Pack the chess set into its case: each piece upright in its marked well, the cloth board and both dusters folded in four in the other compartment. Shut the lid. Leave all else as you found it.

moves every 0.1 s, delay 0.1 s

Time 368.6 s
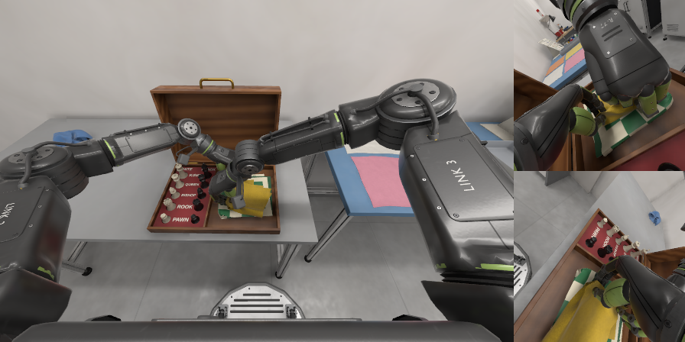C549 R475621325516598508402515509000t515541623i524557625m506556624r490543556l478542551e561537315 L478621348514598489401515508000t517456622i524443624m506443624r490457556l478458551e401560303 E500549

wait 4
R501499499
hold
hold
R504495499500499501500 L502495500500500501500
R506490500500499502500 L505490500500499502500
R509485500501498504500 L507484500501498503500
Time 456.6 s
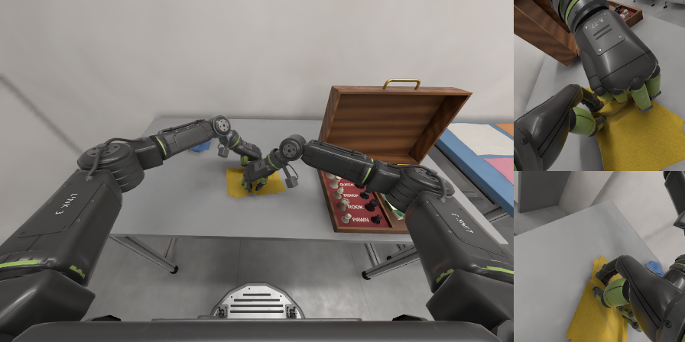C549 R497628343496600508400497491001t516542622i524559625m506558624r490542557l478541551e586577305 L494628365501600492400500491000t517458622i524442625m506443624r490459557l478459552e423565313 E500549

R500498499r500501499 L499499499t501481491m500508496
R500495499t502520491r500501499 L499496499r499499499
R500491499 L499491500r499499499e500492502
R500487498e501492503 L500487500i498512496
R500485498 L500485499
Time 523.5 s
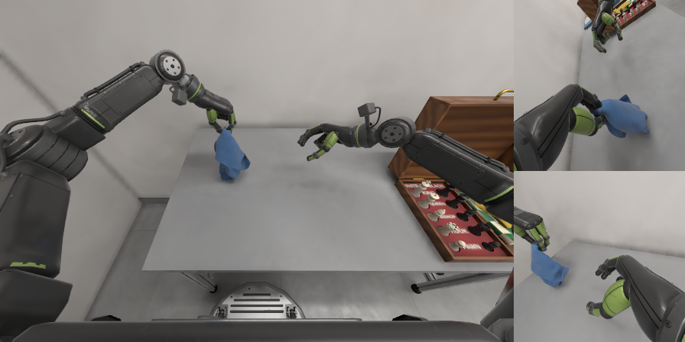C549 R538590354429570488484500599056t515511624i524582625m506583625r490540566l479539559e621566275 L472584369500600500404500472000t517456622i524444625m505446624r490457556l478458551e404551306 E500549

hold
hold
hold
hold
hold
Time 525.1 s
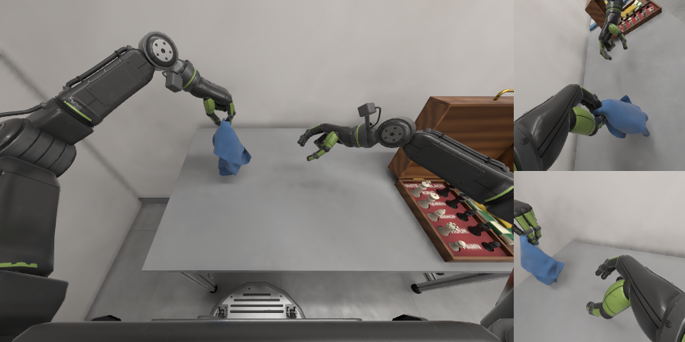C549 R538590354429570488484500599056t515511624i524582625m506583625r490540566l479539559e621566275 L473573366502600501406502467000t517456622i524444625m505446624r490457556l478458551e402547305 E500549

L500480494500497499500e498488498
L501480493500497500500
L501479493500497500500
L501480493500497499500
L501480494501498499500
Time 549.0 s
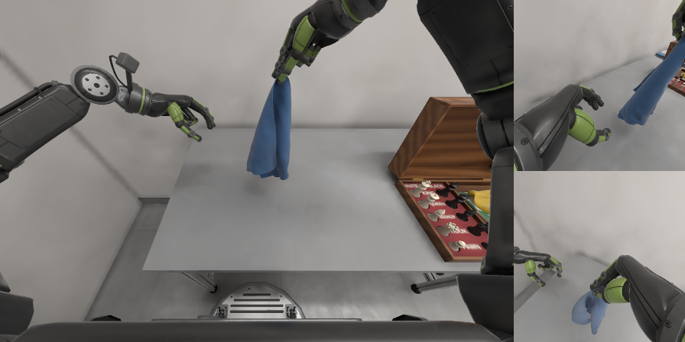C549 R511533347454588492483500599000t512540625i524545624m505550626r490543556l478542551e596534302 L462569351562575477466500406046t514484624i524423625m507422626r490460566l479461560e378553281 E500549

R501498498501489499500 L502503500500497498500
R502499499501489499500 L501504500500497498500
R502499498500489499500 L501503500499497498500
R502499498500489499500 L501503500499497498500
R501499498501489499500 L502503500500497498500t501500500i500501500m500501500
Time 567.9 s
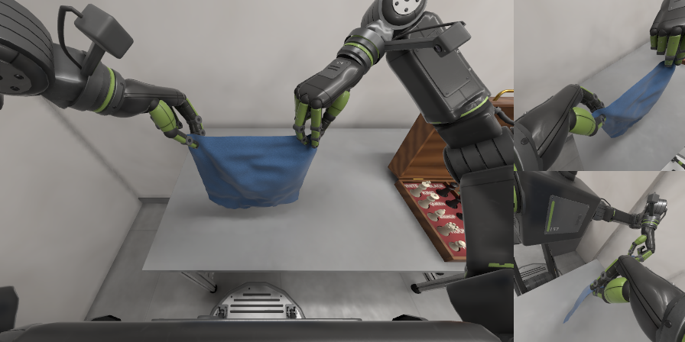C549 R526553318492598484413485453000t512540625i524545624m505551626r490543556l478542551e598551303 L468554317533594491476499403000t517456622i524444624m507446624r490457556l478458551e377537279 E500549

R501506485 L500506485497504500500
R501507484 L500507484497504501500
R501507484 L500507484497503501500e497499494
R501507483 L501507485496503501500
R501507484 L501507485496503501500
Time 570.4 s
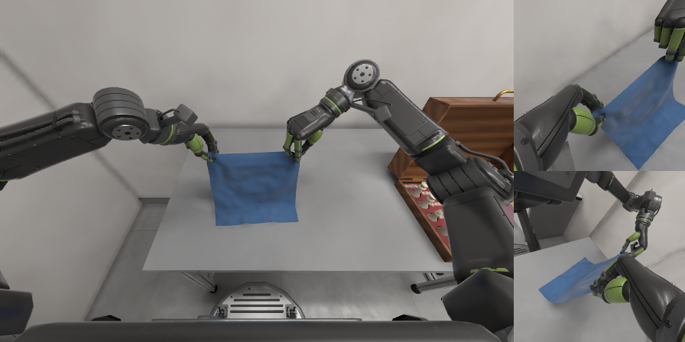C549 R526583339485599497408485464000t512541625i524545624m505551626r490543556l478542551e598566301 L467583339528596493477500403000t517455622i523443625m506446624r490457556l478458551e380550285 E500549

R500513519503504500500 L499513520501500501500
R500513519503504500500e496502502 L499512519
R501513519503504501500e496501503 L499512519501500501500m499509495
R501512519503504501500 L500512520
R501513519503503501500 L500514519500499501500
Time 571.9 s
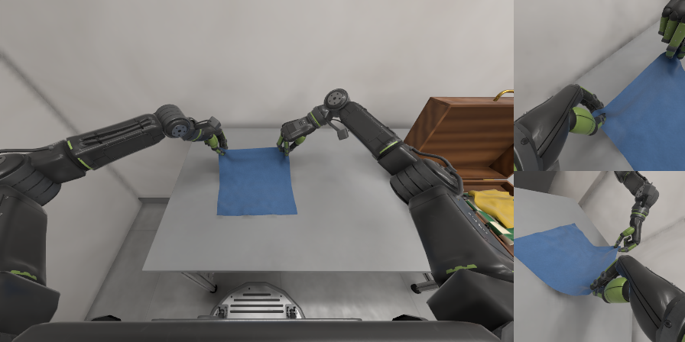C549 R525608371482598512404485478000t512541625i524545624m505551626r490543556l478542551e585572306 L467608370524597494476500403000t517455622i523443625m506447624r490457556l478458551e393560298 E500549

R501511514503503500500 L499512513
R501509511 L498509511
R501506508502502500500 L499506508
L499502504i498512495
R501500500
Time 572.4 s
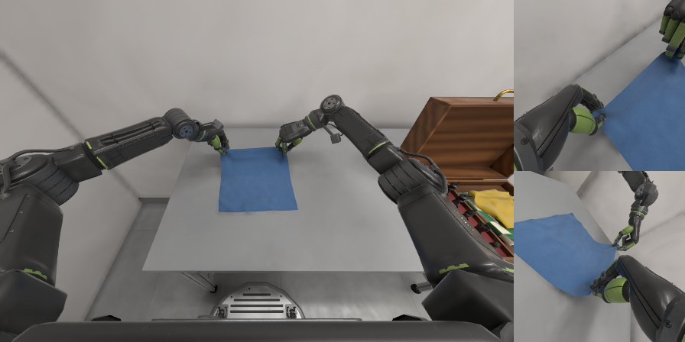C549 R525613377482597516403485480000t512541625i524545624m505551626r490543556l478542551e581573307 L467613376524597494477499403000t517455622i523443625m506448623r490457556l478458551e397562300 E500549

hold
hold
R502495497501499500500 L499496496
R502492494501497500500 L500493493501500501500
R502488490502495499500 L500488490
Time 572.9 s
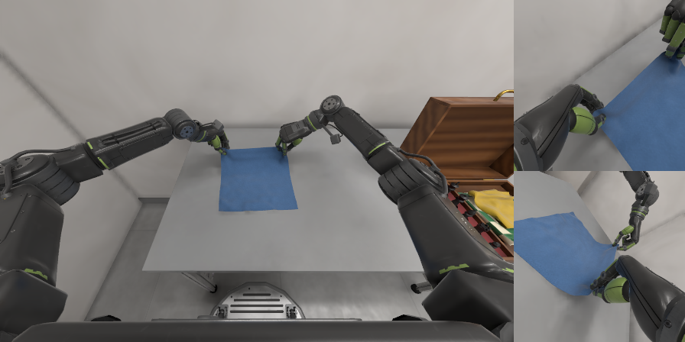C549 R525612376482597517403486478000t512541625i524545624m505551626r490543556l478542551e582573307 L467612375523597494476500403000t517454622i523443625m506448623r490457556l478458551e396562299 E500549

R502486487503494499500 L500486488500499501500
R502485486503493499500 L500484486500500501500
R502485486502492499500 L501485486501500502500
R502487484502492498500e508493499 L501488485e493491496
R502491483502491498500 L501492483502500500500
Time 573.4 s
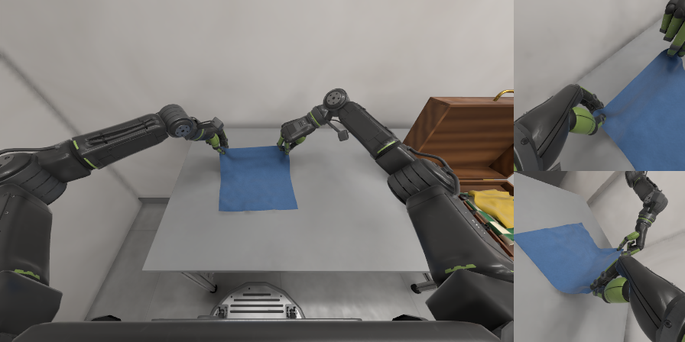C549 R526606370482596519407490465000t512541625i524545624m505551626r490543556l478542551e587571306 L467606369521598496477501403000t517454622i523443625m506448623r490457556l478458551e392558297 E500549

R502494481501490498500 L501494481503500500500
R501495480501490498500 L501495480503500500500
R502496481501490498500 L502496480503500500500
R502497481501490498500 L502497480503500500500
R501498481501489498500 L502499481503500500500
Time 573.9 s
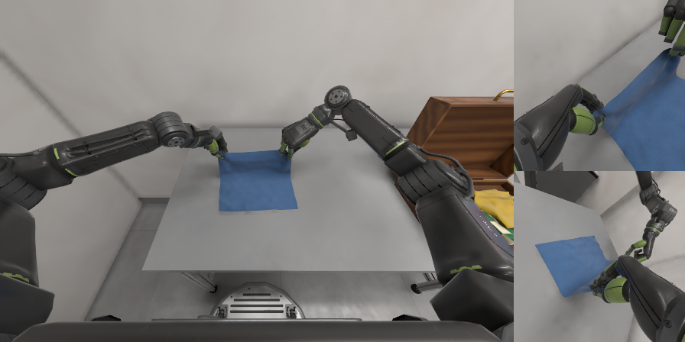C549 R527604360482597518415494448000t512541625i524545624m505551626r490543556l478542551e590571304 L468604359521598502477507403000t517454622i523443625m506449623r490457556l478458551e387558293 E500549

R501500481501489499500 L502501481504500500500
R502503482502489499500 L502503481504500501500
R502505482503489498500 L502505481504500501500
R501506482503489498500 L503506482504500501500
R501506482502489499500 L503506482504500501500
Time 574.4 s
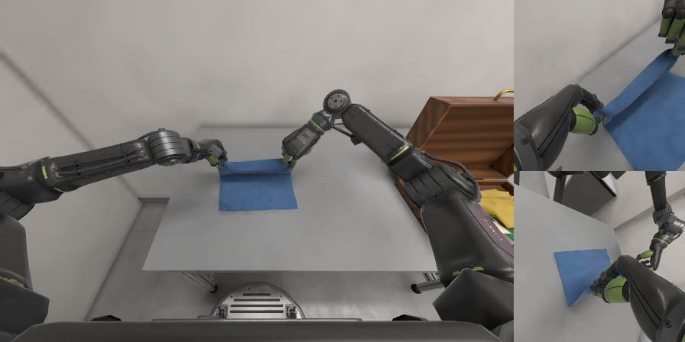C549 R527606351481596519427499432000t512541625i524545624m505551626r490543556l478542551e593573302 L469606350520598509478514403000t517454622i523443625m506449623r490457556l478458551e384561289 E500549

R502506482502488499500 L502506482504500501500
R502506483503489499500e505500496 L502506481504500501500e495504495
R501508484503491498500 L502507482504500501500
R501509484503492498500 L502509483504500500500
R502510484503493498500 L501511484504500500500
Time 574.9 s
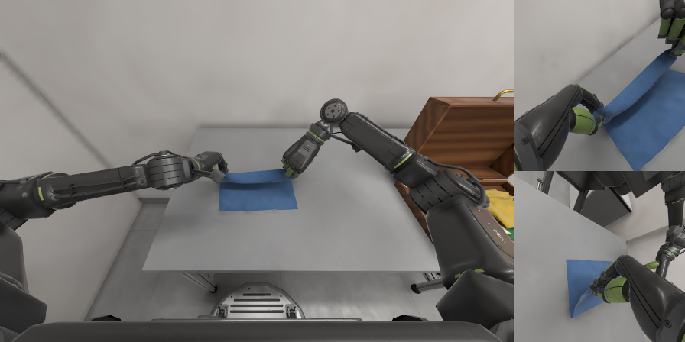C549 R528611342480596520441505420000t512541625i524545624m505551626r490543556l478542551e596574300 L470610341519597517478521405000t517454622i523443625m506449623r490457556l478458551e382565285 E500549

R501509484503493499500 L501510484504500500500
R501510484502493499500 L502510484504500500500
R502510485502493498500 L502510485503500501500
R501508488502494499500 L501508488503500501500
R500505491502496499500 L501505491
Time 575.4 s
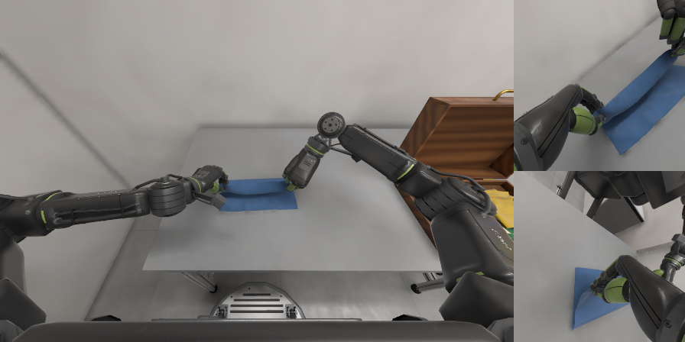C549 R528616335480595523451510413000t512541625i524545624m505551626r490543556l478542551e599577297 L470616334518596523478527406000t517454622i523443625m506449623r490457556l478458551e381570282 E500549

R501502495 L501502494501500500500
R501500498500499500500
hold
R500499499500500500500
hold
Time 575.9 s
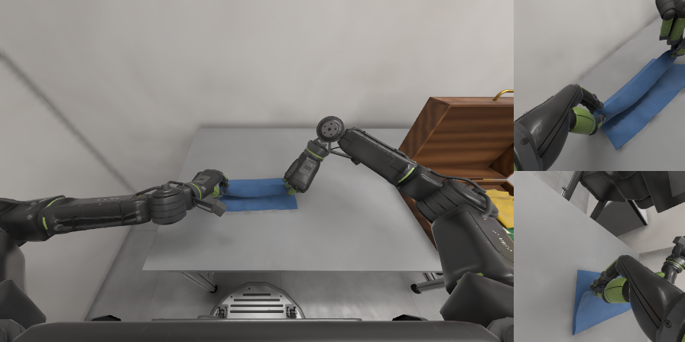C549 R529617334480595523453511412000t512541625i524545624m505551626r490543556l478542551e599577296 L470617333518595524478528407000t517454622i523443625m506449623r490457556l478458551e381571282 E500549

L500499499
hold
R500499500 L499500499
L499500500
hold
L500499499
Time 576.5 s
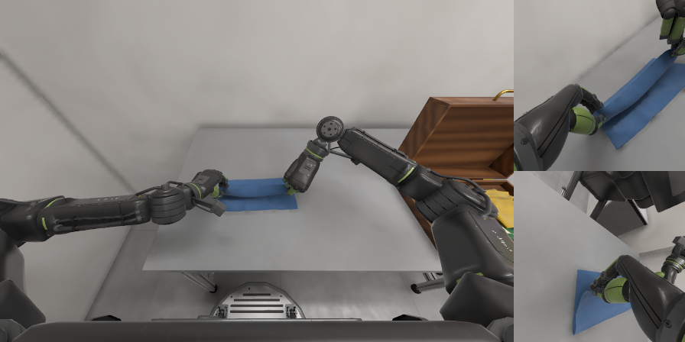C549 R529617334480595523453511412000t512541625i524545624m505551626r490543556l478542551e599577296 L470617333518595524477528407000t517454622i523443625m506449623r490457556l478458551e381571282 E500549

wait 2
R500500498 L500500498
R500502497501499500500 L500502497
R500504496501498499500 L501504496501500500500
R500505495501498499500 L501505495
R500505495501497500500 L501505494501501501500
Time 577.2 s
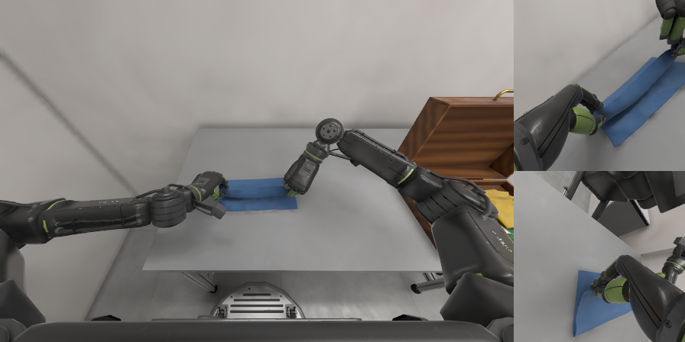C549 R528619333480595524455513412000t512541625i524545624m505551626r490543556l478542551e599578296 L470619332518595525478528407000t517455622i523443625m506449623r490457556l478458551e381572281 E500549

R501505495502497500500 L500506494501501501500
R501506494502498499500 L501506494
R501506494501498499500 L501505494501500500500
R501505495501498500500 L501505494502501500500e500501499
R501505495501498500500 L501506494502502500500
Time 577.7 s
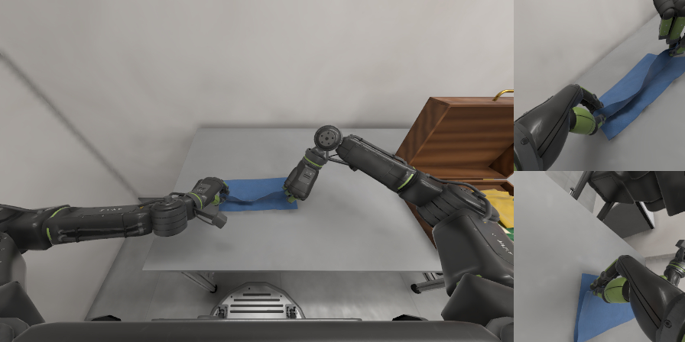C549 R529622330480595525459515410000t512541625i524545624m505551626r490543556l478542551e601579294 L471622329517595526476530408000t517455622i523443625m506449623r490457556l478458551e381574280 E500549

R500506494502498499500 L501505494502502500500
R500506494502498499500 L500505493
R501504495 L500504494501501500500
R501502497501499500500 L500503496501501500500
hold
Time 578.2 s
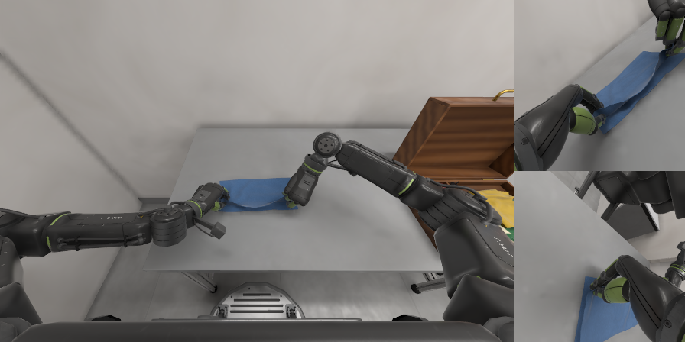C549 R529625328480594527461518409000t512541625i524545624m505551626r490543556l478542551e601580293 L471625327518594528474532409000t517454622i523443625m506449623r490457556l478458551e380576278 E500549

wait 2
R500499499t505528488i496492496m500486492 L500499499t500486493i499511496m500505497
R500499498t504518493i497497498m501492495r500499502l501499503 Lt500488495i499509497m500504498
Rt503502498i499508501m501503498r500498507 L500499498500501500500t499493497i499507497m500501499r500501502l500501501
R501499498t502497499i500509501m500503499r500498508l501498507 Lt498505501i499500500m500494502r500501503l500501503
R500498498t502489499i500516501m500509499r500499506l500499504 L500498498499501500500t497512502i500495500m501490502r500502508l501503506
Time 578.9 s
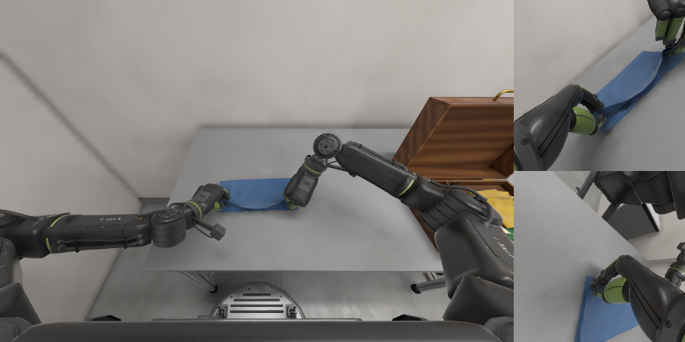C549 R529625328480594527461518409000t513541624i524551625m507555625r490541561l479541554e602580293 L471625326518594528473532409000t518455622i524443625m506448623r490458557l478459552e380576278 E500549

R500498498t502491500i499510500m500506500r500500504 Lt497514502i500494500m501490502r500501505l501502507
R500498498t501490500i499509500m500509500l500500502 L500498498t499512501i500492500m500492501
R500499498 L501499498499500500500t500508501m500494501r500500502
R500499498t500495500i501505500m500506500 L501499498t500505500i500495500m500495500
R500499498t499495500i501505500m500506500 L500498498t500506500i500495500m500495500r500500502
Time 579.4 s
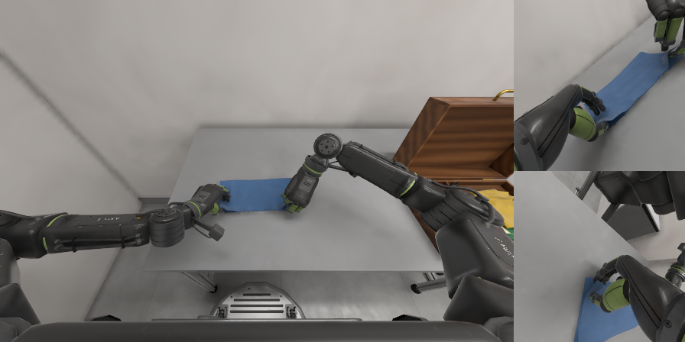C549 R529625327480594527462518409022t516528624i523565625m506565625r490540566l479539559e602580293 L471625326519595526472530409022t515472624i523435625m506434625r490459564l478461559e380575278 E500549

R501498497 L500498498499501501500m500496500r500500502
R501497496499501500500t500496500i500503500m500503500 L500497498499502501500t500504500i500497500m500497500
R501495496498501500500 L499495497498502501500
R502493495498501500500t500498500i500502500m500502500 L498493495496502501500i500498501m500498500
R502491494498502500500 L499491495496503501500
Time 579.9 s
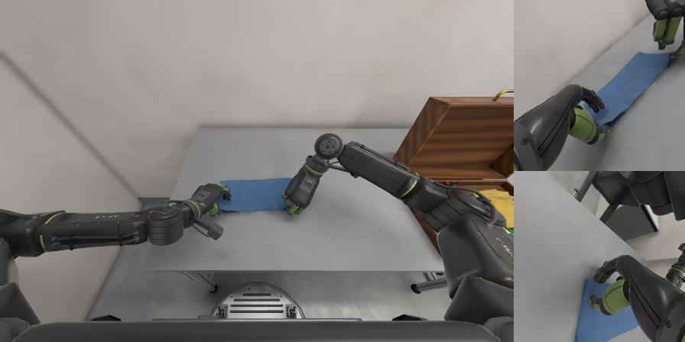C549 R529623326480595526461516410033t515523624i524571625m506571625r490540566l479539559e603580292 L470624325518596523470528409033t515477624i524429625m506429625r490459566l479461559e379573278 E500549

R502491494497502499500t500498500i500502500m500502500 L499491495496504501500t500502500i500498500m500498500
R502492495497502499500 L499491495496504502500
R502491495497503500500t500497500i500503500m500503500 L498491496496504502500t500503501i500497500m500497500
R504486496496506500500 L497487499496505502500t500503500
R504480498494510499500t500496500i500504500m500503500 L495481501496507503500t500504500i500496500m500496500
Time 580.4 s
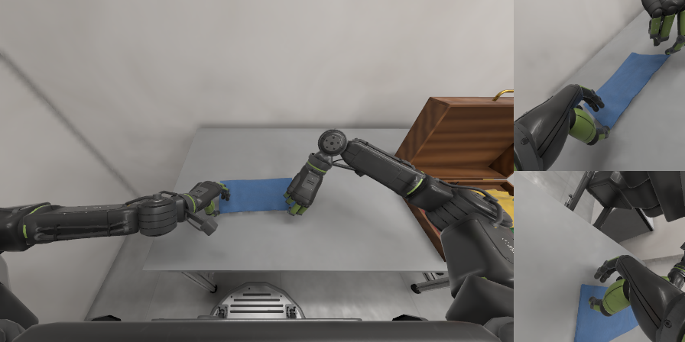C549 R531619323482596521456512411039t515520624i524574625m506574625r490540566l479539559e604578292 L469619322516598514463520409040t515480624i524426625m506426625r490459566l479461559e377567277 E500549

R504477499493512499500e505488501 L494478503496509504500
R504477500494513499500t500496500i500504500m500504500 L495477504495510504500t500504500i500496500m500496500
R505477500494514499500 L494476504495510503500
R505478500494513499500t500497500i500503500m500503500 L495477503495509503500t500503500i500497500m500498500
R504482499495510500500 L496482502496507503500m500499500
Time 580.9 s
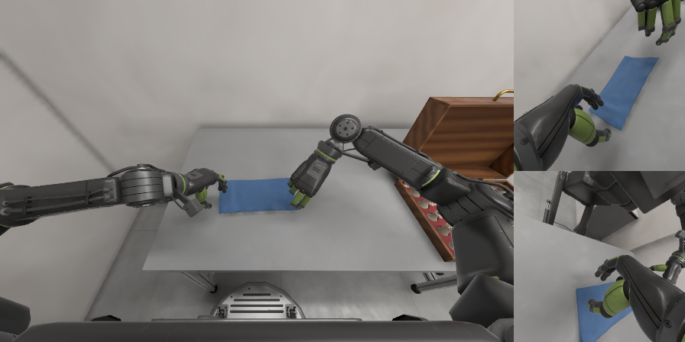C549 R533607323488598514437503423049t515515624i524579625m507579625r490540566l479539559e607573292 L466608324512599504447510416050t514485624i524421626m506421625r490459566l479461559e375556277 E500549

R503487499496507500500 L497487501497506502500i500499500
R502492500498504500500 L499492500
hold
R500499499
R500500499500500500500
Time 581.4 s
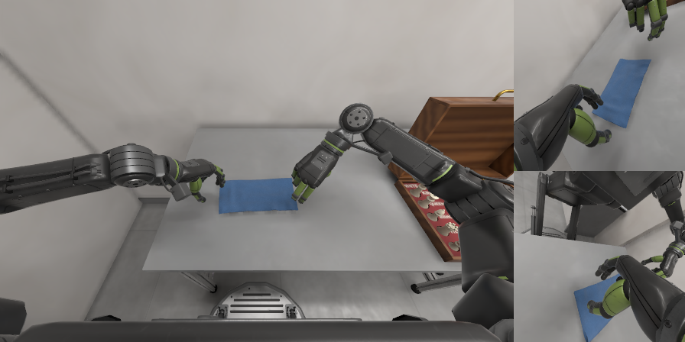C549 R534603323490599510430500429051t515514624i524580625m507580625r490540566l479539559e608571291 L465603325510600500441505420052t514487624i524420626m506420625r490459566l479461559e375553277 E500549

L500499499
R500499499
R498499499500502500500t500498500i500501500m500501500 L501500502500502500500t501501500i500499500m500498500
R495501500499505500500 L504501506500505501500e503495507
R492503501499508500500t500496500i500503500m500503500 L508502511499509501500t500503500i500497500m500497500e509496514
R489503501499512499500 L512503516499513501500t500503500e511497518
R487503501498514499500t500496500i500504500m500504500 L514504519499515501500t500505500i500496500m500496500e513500520
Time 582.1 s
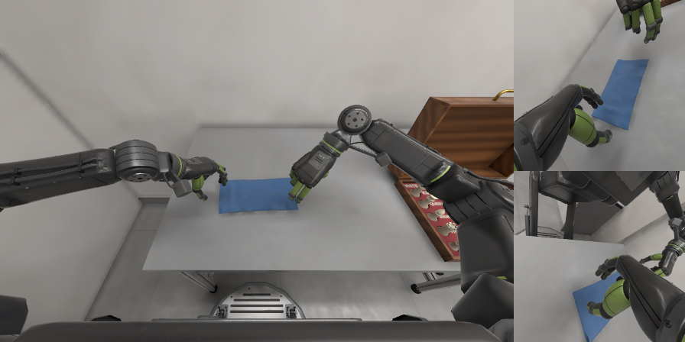C549 R532604324491599509424499435056t515511624i524583625m507582625r490540566l479539559e607572292 L467604328508600498433504426056t515488624i524417626m507417625r490459566l479461559e378552282 E500549

R486504501498514500500 L514504520499516501500
R486505501499515500500t501496500i500504500m500505500 L514504520499516501500t500504500i500496500m500496500
R486505501499515500500 L514505520500516502500t500503500m500497500
R486504501498515500500t500495500i500504500m500504500 L514504520500517501500t500504500i500496500m500496500
R486504502498514500500 L513504520500516501500i500497500m500497500
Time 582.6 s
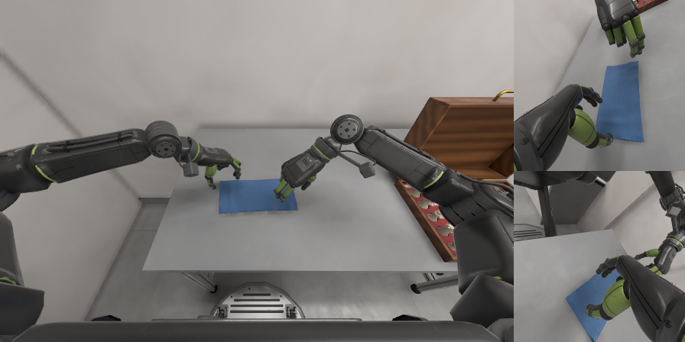C549 R524607324495600508409498458067t515506624i524588625m507588625r490540566l479539559e606574292 L475607339505600494414501449067t515494624i524412626m507412625r490459566l479461559e387554293 E500549

R483505502499513500500i500503500m500503500 L516505518500515501500t500503500i500497500m500497500
R479508501500511500500 L520508513500514501500
R476510501500510501500t500499500 L523510509500514500500t500502500m500498500
R474511501500510501500 L524511508500513500500i500499500
R475511501501509500500t500498500i500501500m500501500 L523511508501513500500
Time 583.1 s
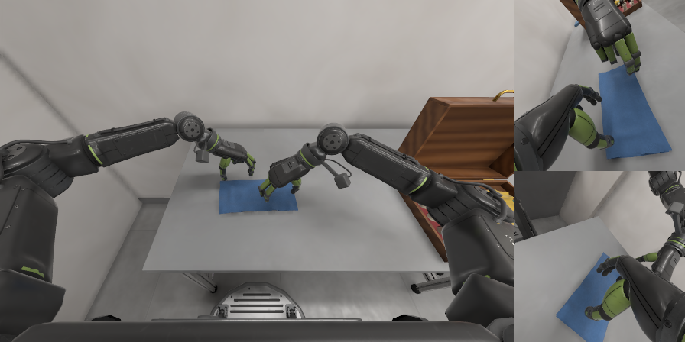C549 R514612326496600507402497480074t515502624i524591625m507592625r490540566l479539559e601578294 L485612347502600492403500474074t515498624i524409626m507408625r490459566l479461559e401559304 E500549

R475512501501509500500e487505509 L523511508501513500500t500501500i500499500e529508515
R477511501501508501500 L521511506500511500500e527507513
R483511501500505501500 L516511503500507500500
R489511501500503500500 L511512500501504500500
R493512500 L506512498
